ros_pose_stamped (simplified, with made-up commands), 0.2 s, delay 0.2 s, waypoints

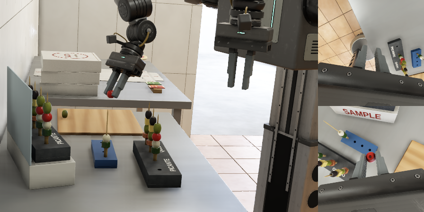R 472 -199 167, 52 19 -83, 35 -94 0, 22. L 420 300 298, 0 0 -100, 57 -82 0, 20. Camera 1108 1099 490, -51 -83 -24, -86 51 7
right_pose: {position: {x: 0.4717, y: -0.1990, z: 0.1670}, orientation: {x: -0.942, y: -0.169, z: -0.285, w: 0.051}}
right_gripper: {position: 0.0220}
left_pose: {position: {x: 0.4205, y: 0.3002, z: 0.2984}, orientation: {x: 0.954, y: 0.299, z: 0.000, w: 0.001}}
left_gripper: {position: 0.0201}

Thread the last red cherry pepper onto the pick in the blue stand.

right_pose: {position: {x: 0.4971, y: -0.1470, z: 0.1806}, orientation: {x: -0.947, y: -0.166, z: -0.271, w: 0.046}}
right_gripper: {position: 0.0192}
left_pose: {position: {x: 0.4205, y: 0.3000, z: 0.2990}, orientation: {x: 0.954, y: 0.299, z: 0.000, w: 0.002}}
